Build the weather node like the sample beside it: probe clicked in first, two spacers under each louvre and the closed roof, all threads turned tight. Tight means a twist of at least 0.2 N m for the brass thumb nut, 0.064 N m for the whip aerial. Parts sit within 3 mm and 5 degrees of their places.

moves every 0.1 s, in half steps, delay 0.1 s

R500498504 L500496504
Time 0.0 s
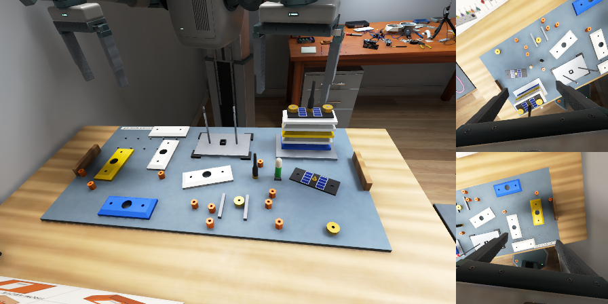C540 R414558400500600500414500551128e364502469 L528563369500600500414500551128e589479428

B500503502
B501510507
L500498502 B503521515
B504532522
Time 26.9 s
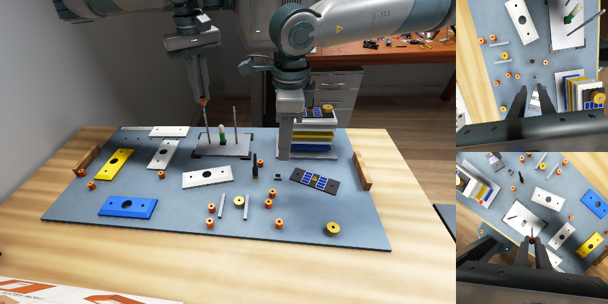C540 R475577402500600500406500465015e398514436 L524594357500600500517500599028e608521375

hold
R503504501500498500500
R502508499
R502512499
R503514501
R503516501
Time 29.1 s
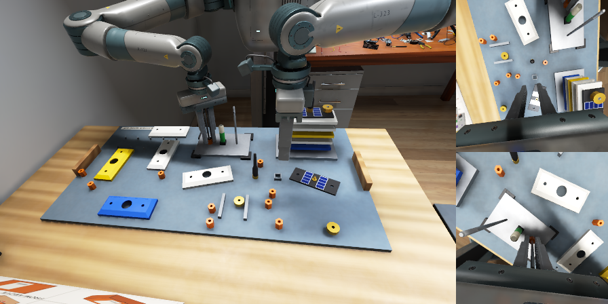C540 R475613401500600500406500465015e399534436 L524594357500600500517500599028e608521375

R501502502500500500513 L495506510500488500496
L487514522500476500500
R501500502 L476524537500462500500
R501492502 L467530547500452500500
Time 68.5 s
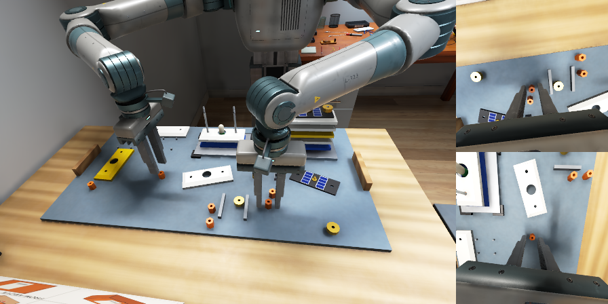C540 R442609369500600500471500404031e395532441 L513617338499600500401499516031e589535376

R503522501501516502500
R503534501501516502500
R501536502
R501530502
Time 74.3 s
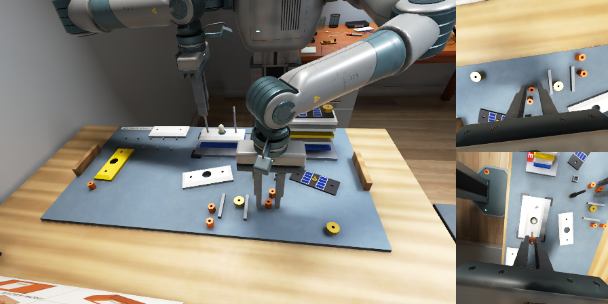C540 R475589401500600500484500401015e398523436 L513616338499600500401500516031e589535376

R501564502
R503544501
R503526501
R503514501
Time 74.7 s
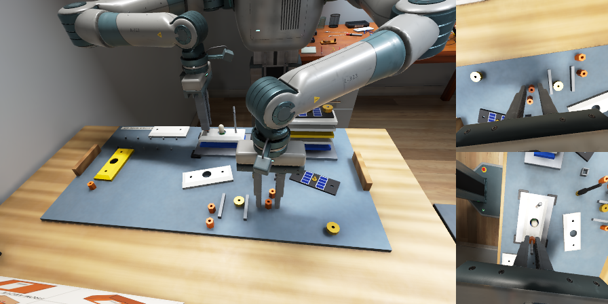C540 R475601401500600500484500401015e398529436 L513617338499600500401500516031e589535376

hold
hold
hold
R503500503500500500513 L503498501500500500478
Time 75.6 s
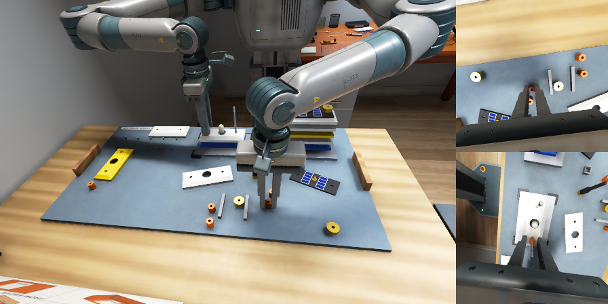C540 R475603401500600500484500401028e398531436 L513617338500600500401500516015e589535376

R501440502 L501474504
R503404501 L502456506500502500500
R503380501 L499442513500504500500
R501378502501502502500 L494428539500510500500
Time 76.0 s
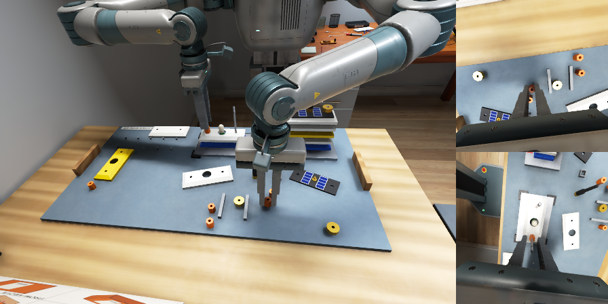C540 R475596401500600500484500401028e398527436 L513614338500600500401500516015e589533376

R492392501501508502540e498434505 L485416566500516500500
R461428494500526500540e481458529 L479408588500522500500e509444494
R424466487500548500540 L477406599500524500500
R394508482500566500510 L474412609500528500500
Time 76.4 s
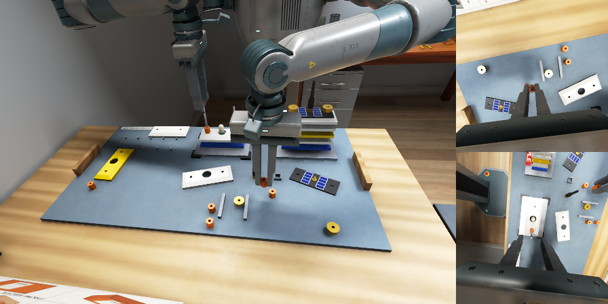C540 R474580401500600500482500402048e397517437 L511604344500600500402500521015e591527375

R378538479500576500500 L470424619502530499500
R373556477500580500500 L470436626501532497500
R373562477500582500500 L470442630502532499500
R372562475499582503500 L470444632502532499500e468466506
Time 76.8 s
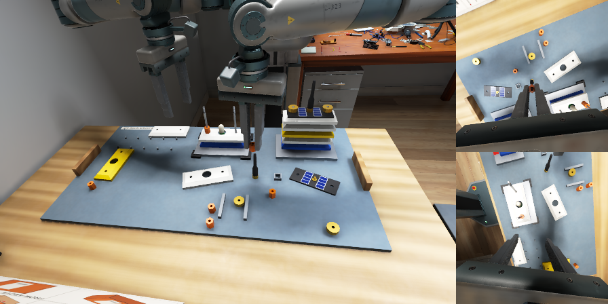C540 R458581398500600500450500413073e389520450 L506590361499600499407500536015e591518375

R373562477499582503500 L470446630502532499500e462462508
R373562477499580503500e476518554 L470452626502532499500
R371562478498580501500e482522548 L471460619502530499500
R370562476498580501500e485520543 L477474599502524499500
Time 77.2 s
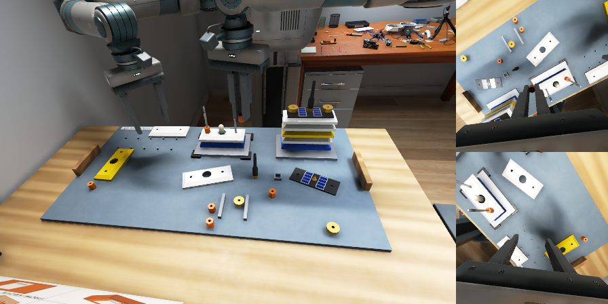C540 R435592393500600500414500449073e384524461 L501581383500600499415500553015e586512376

R372562475498580501500e489524532 L484484575502518499500
R377560477499578503500e492522524 L492494546
R386556478499572503500e496518512
R407544483499560503500
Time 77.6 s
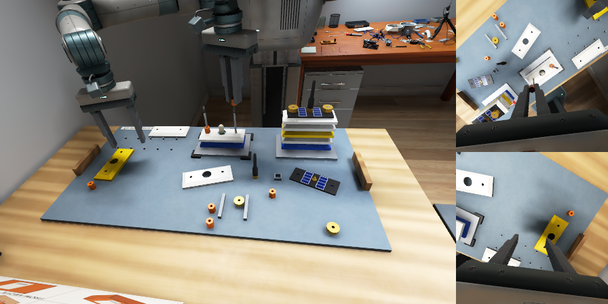C540 R417601390501600500401501485073e382528467 L497578396500600499422501562015e580509377

R431532488498544501500 L501498504
R459516495498526501500
hold
R496500500
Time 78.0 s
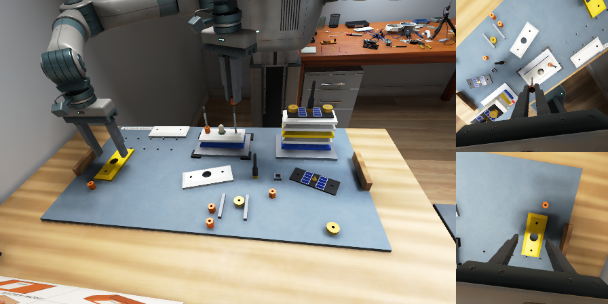C540 R402609387500600500402500518073e381529469 L497578398500600500422500563015e580510378

hold
hold
hold
R503514503501502502500 L501502502498502501500
R503530503 L501508502
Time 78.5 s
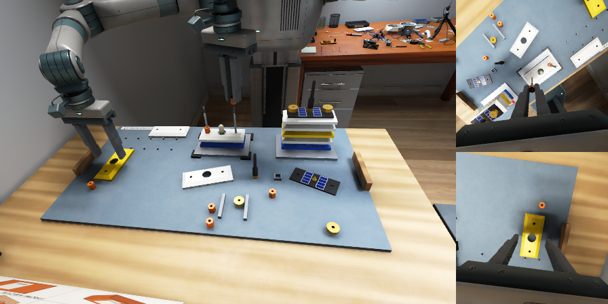C540 R401610387500600500402500520073e381529469 L497578398500600500422500563015e580510378

R503544503 L501512502
R503546501 L503514501
R503536501 L503514501
R503524501 L503518503
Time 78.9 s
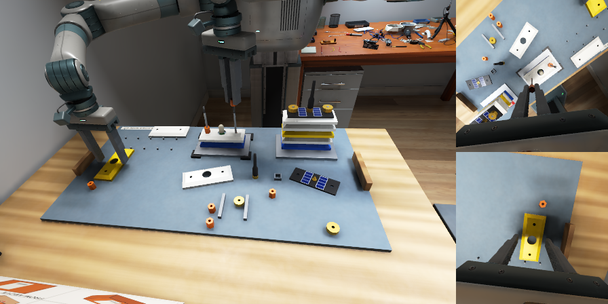C540 R401615387499600500402499521073e381532468 L497579398500600499423500564015e579511378

R503512503 L503526503
L503538503
L503562501
L503580501501500502500
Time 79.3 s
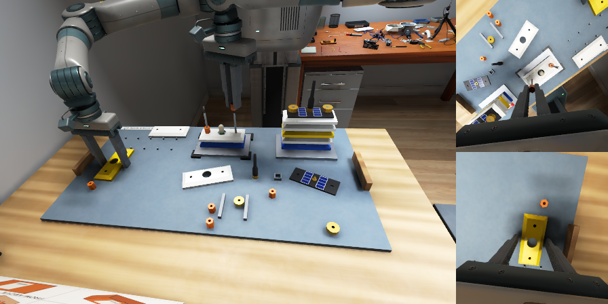C540 R401619387499600500402499521073e382533468 L497583398500600499423501564015e579513377

L503588501
L503584501
R501498502500500500500 L501564502
L503544501
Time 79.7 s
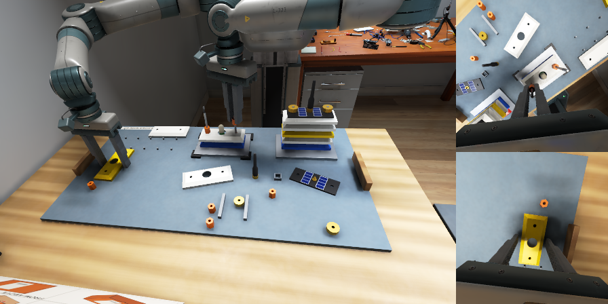C540 R401619387499600500402499521073e382533468 L497596398500600500423500564015e579522377

L501526502
L503514501
L503508501
hold
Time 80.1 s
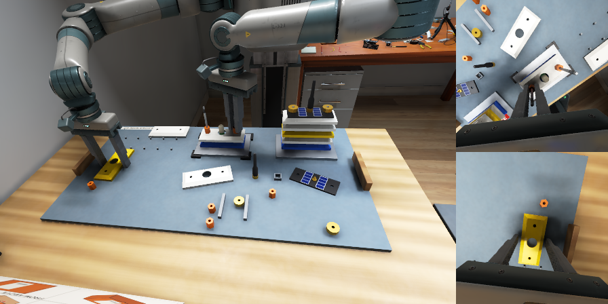C540 R401619387500600500402500521073e382533468 L497602398500600500423500564015e579526377

hold
R503498501500500500473 L503500501500500500513
hold
hold
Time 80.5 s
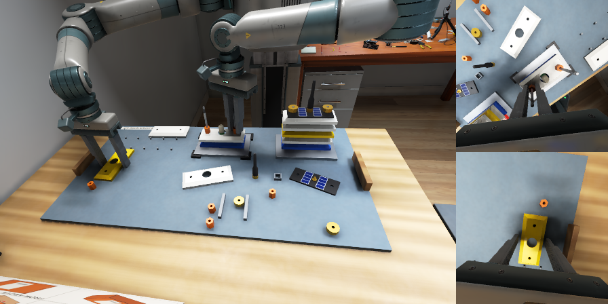C540 R401619387500600500402500521059e382533468 L497603398500600500423500564029e579526377

hold
R503496501 L501494504
R503486501 L501472504
R503474501 L501442504
R503450501 L503404501e496440501
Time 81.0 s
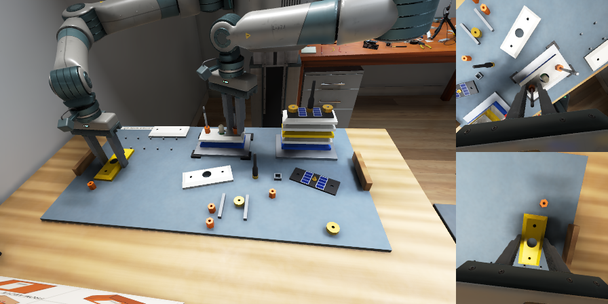C540 R401619387500600500402500521057e382533468 L497603398500600500423500564028e579526377

R508430503500496500500 L503376503e499422503
R540418508500480500500 L504362500e504412505
R576416513500460500500 L511366496
R608418518500444500500 L536404466
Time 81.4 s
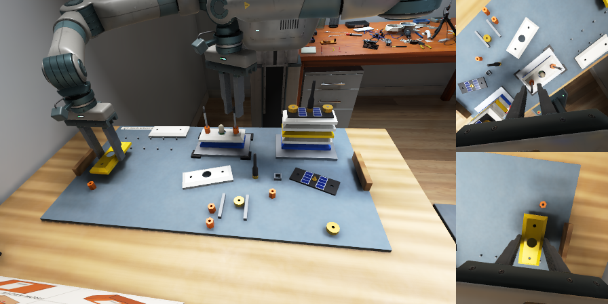C540 R402610387500600500402500518057e381529469 L497586398499600500423500564028e580515377

R624420520500434500500e508476471 L563450436e533474498
R631424522502430499500e511472463 L585500411
R633426521502428499500 L592534401
R633428521502430499500 L594552401
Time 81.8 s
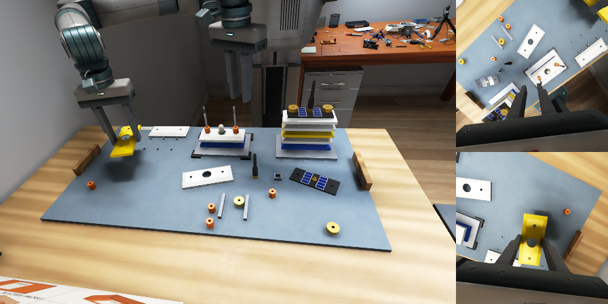C540 R417599389500600499400500491057e382526466 L502574392500600500423500564028e588509376

R634426523502430499500 L591560404
R632426523500430500500 L591560404
R632426523500428500500 L589560405
R631426522500428500500e542466421 L588556407
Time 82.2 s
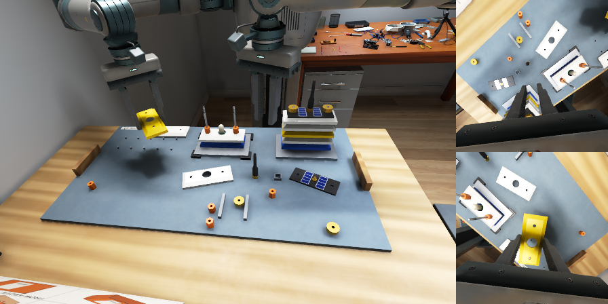C540 R440586392500600500414499450057e385522457 L518583374499600500423499564028e604516375

R633430521502428499500e549458416 L582552414
R637446521502428499500e558466408 L567542429
R639472525502426499500e564480406 L550534448
R634504525502428499500 L531518469
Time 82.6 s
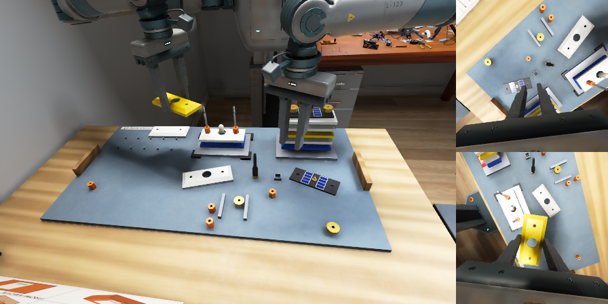C540 R458576395500600499436499423057e392516445 L529591361499600500423499564028e615522375

R625528522500434500500
R602538518500446500500 L507502497
R576534513499460498500
R547520510499476498500
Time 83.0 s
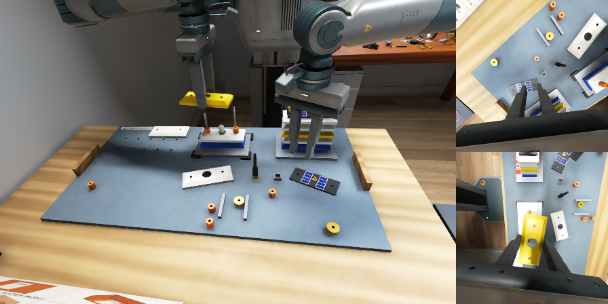C540 R481578398499600500473500404057e403516430 L534594356499600500423500564028e617523376

hold
hold
R501498502500498500500
R501498502
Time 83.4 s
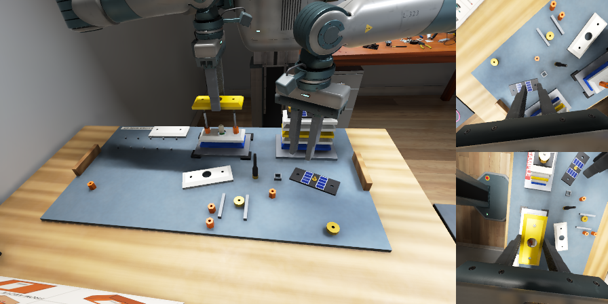C540 R486581399500600500483500401057e406518427 L534595356499600500423500564028e618523376

hold
hold
R501508502
R501516502
R501524502
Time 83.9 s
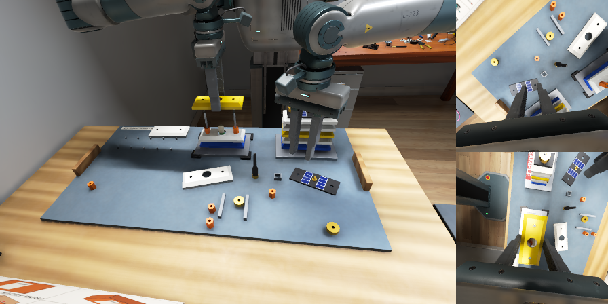C540 R486581399500600500484500401057e407518427 L534595356500600500423500564028e618523376

R501526502
R501526502
R501526502
R501526502
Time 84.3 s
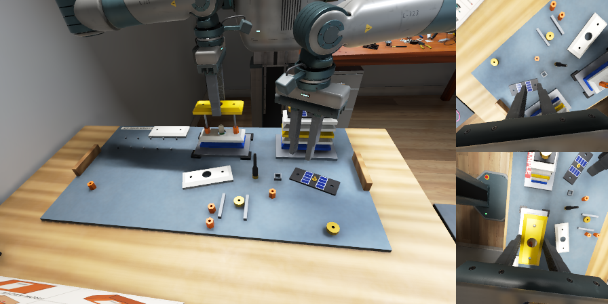C540 R486585399500600500484500401057e406521427 L534595356500600500423500564028e618523376

R501528502
R501528502
R503524501
R503516501
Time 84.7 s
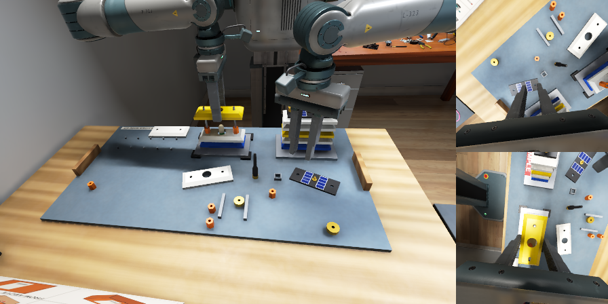C540 R486590399500600500484500401057e406524427 L534595356500600500423500564028e618523376

hold
hold
hold
R499502503
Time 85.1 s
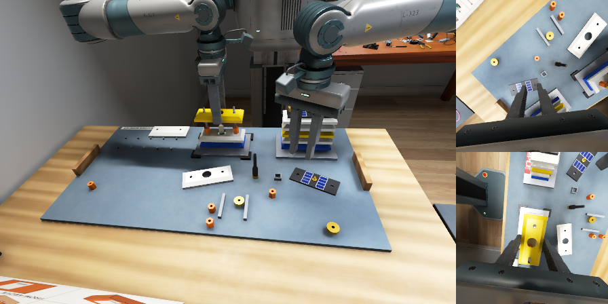C540 R486591399499600500484500401057e407525426 L534595356499600500423500564028e618523376

R498502501
R503502501
R507502502
R503502503
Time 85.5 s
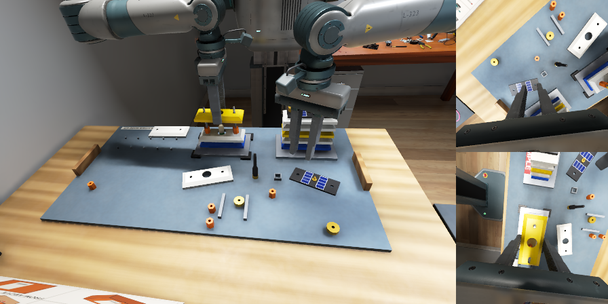C540 R486591399499600500484500401057e406525427 L535595356499600500423500564028e618523376

R500502504
R501502504
R506502504
R502502506
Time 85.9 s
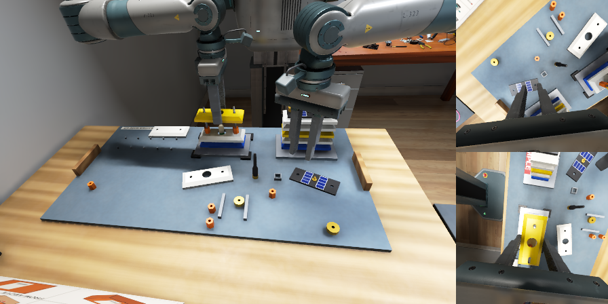C540 R486591399499600500484500401057e406525426 L534595356499600500423500564028e618523376

R498502505
R497500503
R500500500
R502500499500500500500
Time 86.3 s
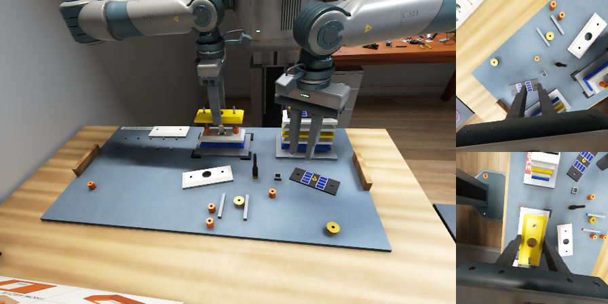C540 R486592400500600500484500401057e406525427 L534595356500600500423500564028e618523376

hold
R503498501
hold
hold
R503516501e501502497
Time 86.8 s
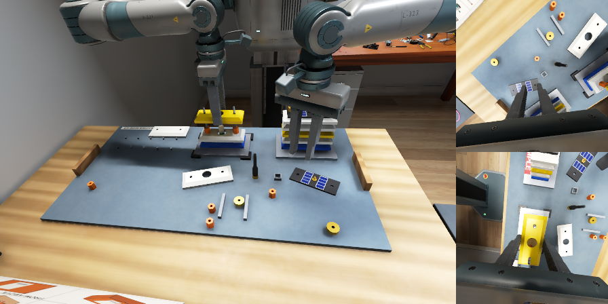C540 R486592399500600500484500401057e406525427 L534595356500600500423500564028e618523376

R503534501e502516499 Le496498500
R501550502
R501552502
R501548502
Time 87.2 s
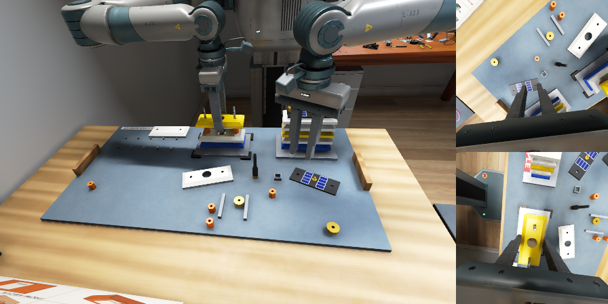C540 R486597399500600500484500401057e406527427 L534594356500600500423500564028e618523376

R501536502
R503520501
R503512501
hold
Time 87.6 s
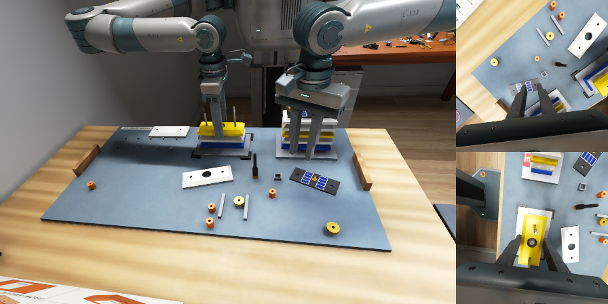C540 R486603399500600500484500401057e406531427 L534595356500600500423500564028e618522376

R501502502500500500513
hold
hold
hold
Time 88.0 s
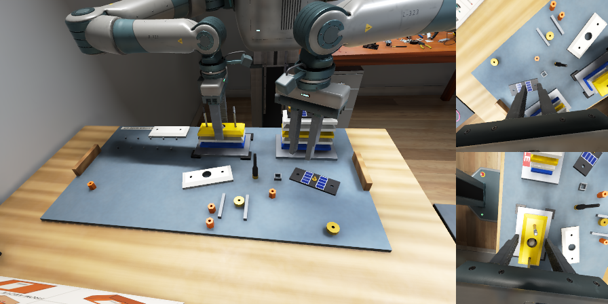C540 R486603399500600500484500401070e406532427 L534595356500600500423500564028e618522376

R501494504
R501474504
R501450502
R503436501
R501436497500502500500
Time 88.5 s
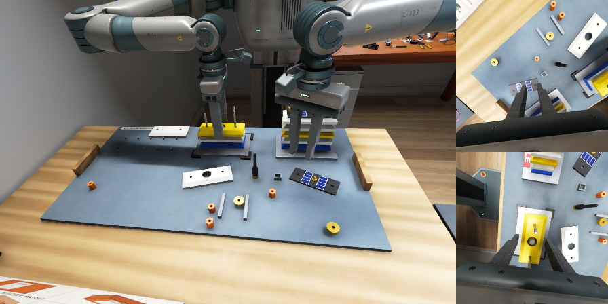C540 R486601399500600500484500401070e406530427 L534595356500600500423500564028e618522376

R499456477500510500500
R495474450500522500461
R492490413500534500500
R488498389500544500500e531498470
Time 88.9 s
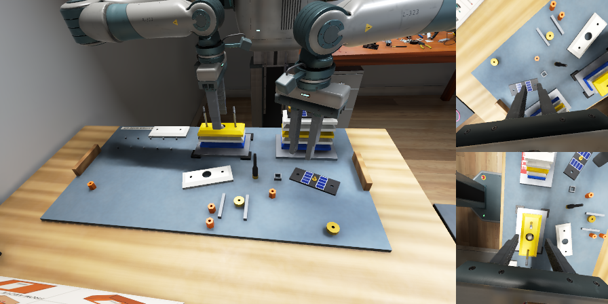C540 R486593396500600500480500402067e407526426 L534595356500600500423500564028e618522376

R486512372500550500500e536506466
R487524368500552500500e543512462
R487538368498554501500e547522460
R487546368498552501500e552526458
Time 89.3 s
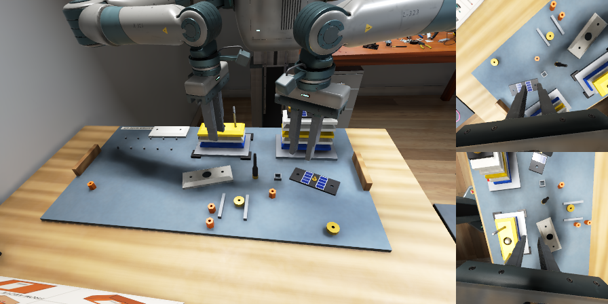C540 R484594378501600501456501410031e411526422 L534595356500600500423500564028e618522376

R487548368496552501500e558526456
R485548368498552501500
R487548374496550501500
R487544385498546501500
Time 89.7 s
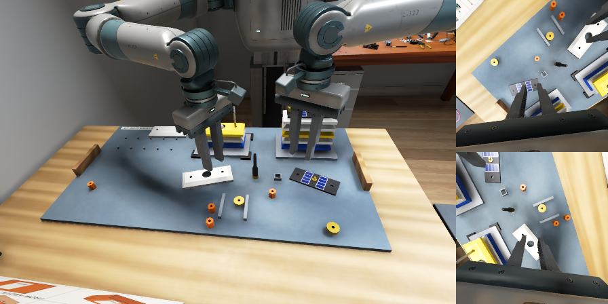C540 R481601357501600501432501426031e420530415 L534595356500600500423500564028e618522376

R491534405496538501500
R492526430496530501500
R497516458
hold
